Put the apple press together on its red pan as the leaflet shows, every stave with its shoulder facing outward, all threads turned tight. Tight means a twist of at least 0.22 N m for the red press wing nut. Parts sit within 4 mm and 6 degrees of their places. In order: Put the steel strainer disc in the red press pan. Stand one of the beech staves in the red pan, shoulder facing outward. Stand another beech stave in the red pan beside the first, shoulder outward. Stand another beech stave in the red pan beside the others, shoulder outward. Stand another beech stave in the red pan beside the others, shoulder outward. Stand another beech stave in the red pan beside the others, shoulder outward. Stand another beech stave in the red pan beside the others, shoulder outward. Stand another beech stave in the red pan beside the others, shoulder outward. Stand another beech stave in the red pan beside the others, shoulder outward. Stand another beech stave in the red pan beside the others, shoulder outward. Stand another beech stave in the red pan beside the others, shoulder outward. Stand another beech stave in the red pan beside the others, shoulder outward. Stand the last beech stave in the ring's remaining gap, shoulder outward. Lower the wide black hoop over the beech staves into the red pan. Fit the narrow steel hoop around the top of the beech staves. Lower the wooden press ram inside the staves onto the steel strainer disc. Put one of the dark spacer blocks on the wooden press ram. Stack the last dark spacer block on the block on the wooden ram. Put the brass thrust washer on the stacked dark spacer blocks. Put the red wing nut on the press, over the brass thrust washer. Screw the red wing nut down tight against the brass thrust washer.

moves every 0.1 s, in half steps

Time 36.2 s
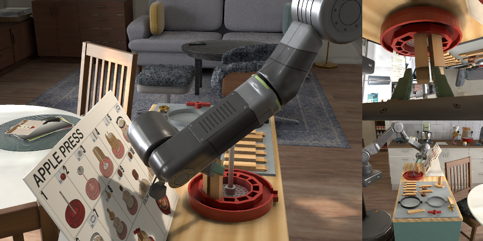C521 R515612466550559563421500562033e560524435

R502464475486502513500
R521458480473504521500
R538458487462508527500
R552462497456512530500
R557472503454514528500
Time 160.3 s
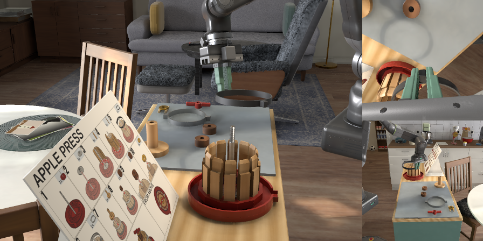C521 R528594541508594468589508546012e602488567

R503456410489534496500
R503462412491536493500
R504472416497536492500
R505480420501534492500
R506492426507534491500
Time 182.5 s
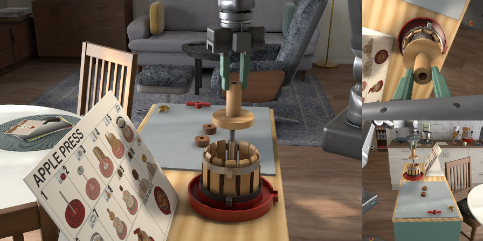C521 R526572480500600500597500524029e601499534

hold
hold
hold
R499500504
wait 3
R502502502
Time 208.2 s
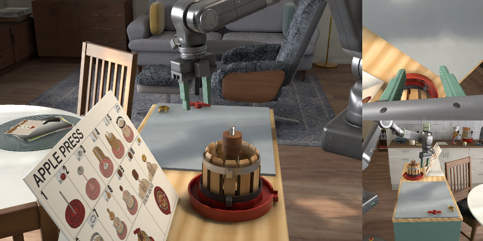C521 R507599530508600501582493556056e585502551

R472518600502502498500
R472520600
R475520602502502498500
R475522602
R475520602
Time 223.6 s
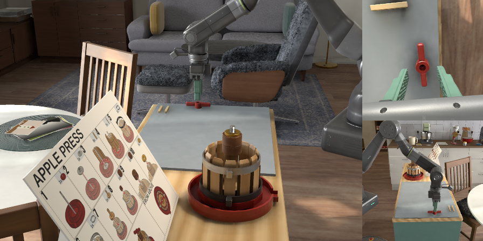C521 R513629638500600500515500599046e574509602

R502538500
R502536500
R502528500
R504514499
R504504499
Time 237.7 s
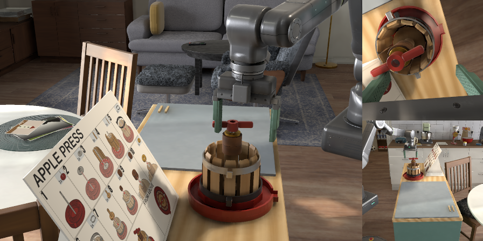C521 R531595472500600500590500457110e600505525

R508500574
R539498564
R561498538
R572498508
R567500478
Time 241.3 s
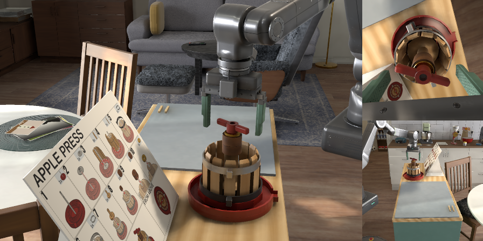C521 R526596481500600500590500457110e597503530

hold
R500500502500476500500
R500500502500450500500
R500498502500426500500
R502498502500408500500
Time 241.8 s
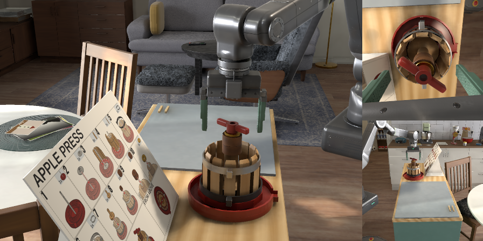C521 R526596481500600500600500499110e597503530

R502498502500400500500
R500498502500398500500
R500498502500396500500
R500500502500398500500
R502500502502398500500
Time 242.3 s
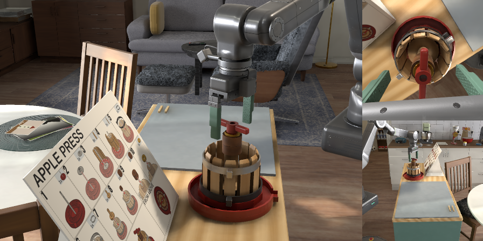C521 R526596481499600500558500581110e597503530

R502498502502398500500
R502498502500398500500
R500498502500398500500
R500498502502398500500
R500500502502400500500
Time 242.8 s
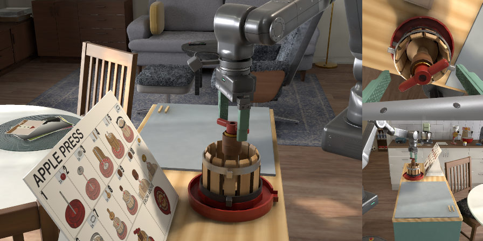C521 R526596481499600501467499594110e598503530

R500500502500416500500
R501498504500438500500
R502498502500468500500
R502498502500490500500
hold
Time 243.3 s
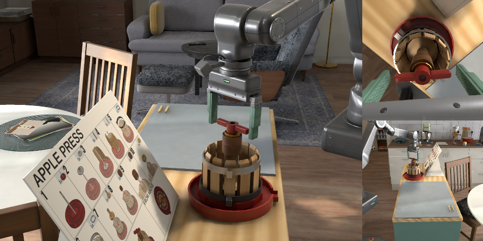C521 R526596481499600500434499575110e598503530

hold
R500500502500500500460
R500500502500500500460
R500498502500500500460
hold
R502498502500500500460
R501498504500500500490
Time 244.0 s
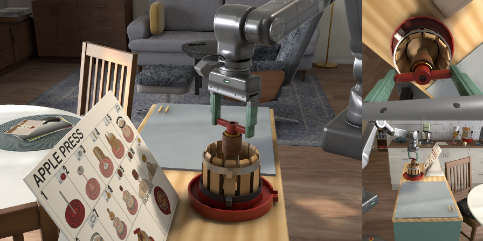C521 R526596480499600500434499575090e597503530

R501498504500508500490
R501498504500544500490
R501498504500584500500
R500498502500604500500
R500498502498606500500
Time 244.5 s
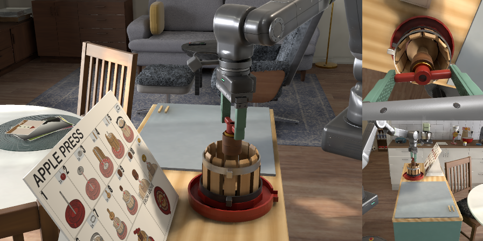C521 R526596481500600501490499600089e597503530

R500498502498606500500
R500498502498606500500
R500498502498606502500
R500498502498606502500
R500498502498606502500
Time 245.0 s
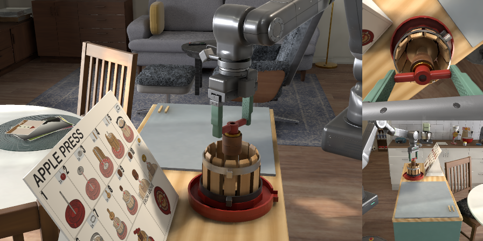C521 R526596481500600501578499562089e597504530

R500498502498602502500
R500498500498582502500
R500498500498560502500
R500498500498544502500
R500498500500536502500
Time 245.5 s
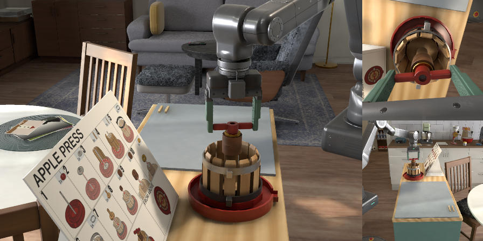C521 R526596481501600500600499504089e597504530

R500498500500534502500
R500498500498534502500
R498498500498536502500
R498498500500536502500
R498498500500536502500
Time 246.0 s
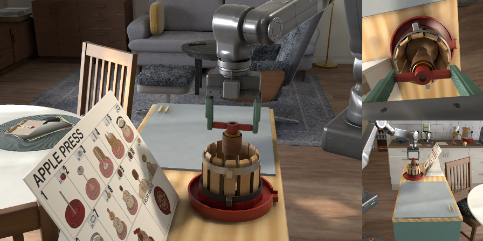C521 R526596481501600500596499473089e597504530

R498498500500536502500
R498498500500536502500
R498498500500534502500
R498498500500526502500
R500498502500492500500
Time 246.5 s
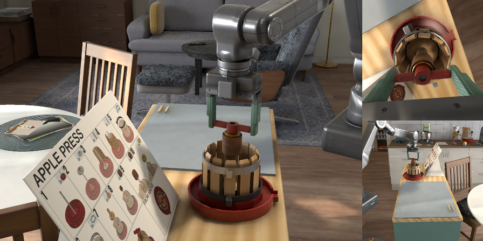C521 R526596481501600500587499451090e597504530

hold
hold
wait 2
R500498502500496500521
hold
hold
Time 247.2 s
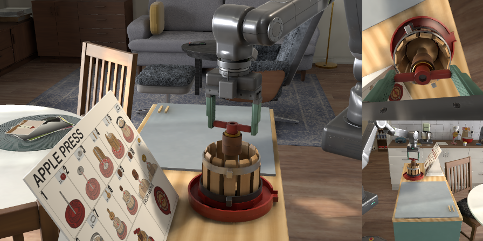C521 R526596481501600501589500455100e597504530

hold
hold
hold
R502496502
R500484502
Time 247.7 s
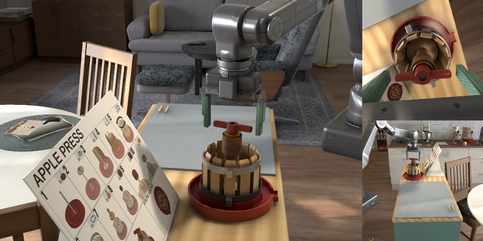C521 R526595481501600501590499456110e597504530

R497468507
R488450512
R475440520
R459438533
R446444544
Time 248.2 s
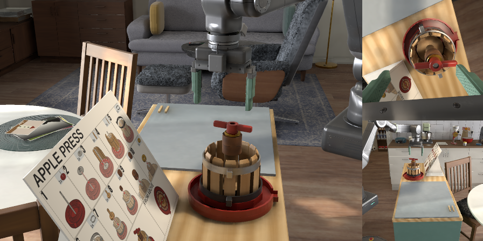C521 R519581486501600501590499456110e596502533

R437454549
R432466552
R430476554
R430482554
R436490551
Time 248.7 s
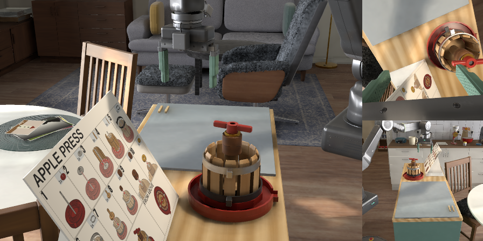C521 R500574500501600500590499456110e585507537

R445494544
R459496533
R473498523
R490498512
hold
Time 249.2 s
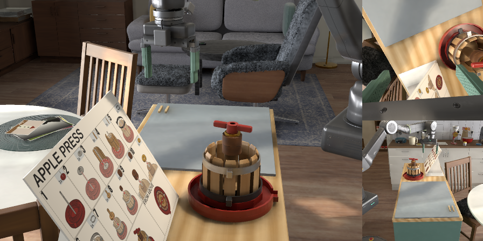C521 R492574506501600501590499456110e578513539

hold
hold
hold
R504498499
hold
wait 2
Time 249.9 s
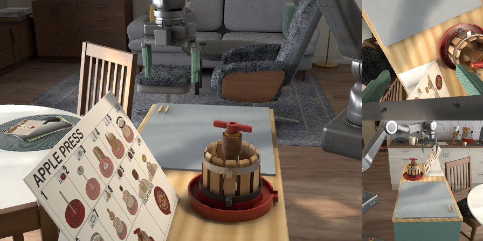C521 R492574506501600501590499456110e578513539

hold
hold
hold
hold
hold
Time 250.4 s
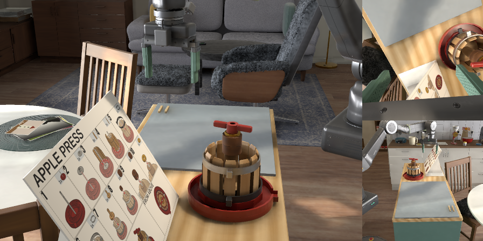C521 R492574506501600501590499456110e578513539

done
